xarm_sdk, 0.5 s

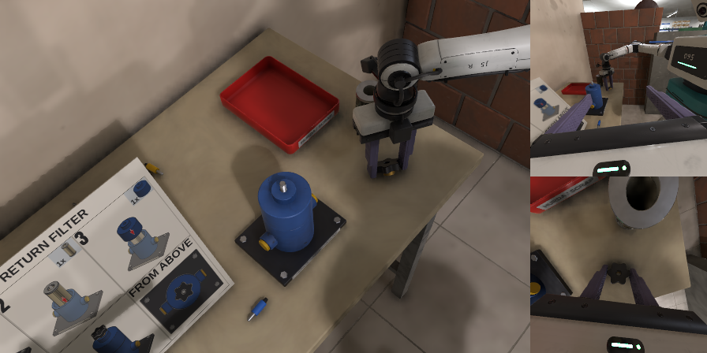R 491 -345 868, -5 4 -100, -66 -75 0, 51. L 445 182 1128, -7 -98 -20, -99 5 11, 128. Camera 305 171 1695, 38 -38 -84, -81 -57 -12
right.set_servo_cartesian([490.9, -344.6, 868.2, 179.9, 4.0, -41.2])
right.set_gripper_position(341)
left.set_servo_cartesian([444.9, 181.6, 1128.0, 150.7, -76.8, -64.4])
left.set_gripper_position(850)

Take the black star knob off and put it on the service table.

right.set_servo_cartesian([490.0, -344.1, 881.2, 180.4, 3.2, -40.4])
right.set_gripper_position(270)
left.set_servo_cartesian([444.8, 181.6, 1128.1, 150.6, -76.8, -64.3])
